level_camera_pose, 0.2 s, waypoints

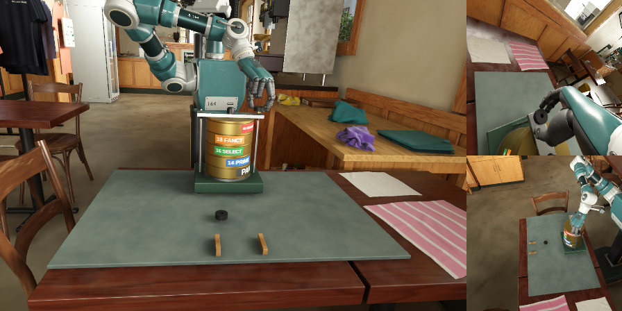R 83 145 896, -3 100 0, 74 2 -67, 36, tips 15 22 124, 24 74 126, 6 72 125, -10 42 58, -22 41 53. Base. Camera 412, 2 33 95, 100 -6 0
R521536474497600500574502433036t500500500i500500500m500500500r500500500l500500500 B500500500

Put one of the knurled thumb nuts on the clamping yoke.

R521536474498600499595501469038t500499500i500500499m500501500r500499506l500500504
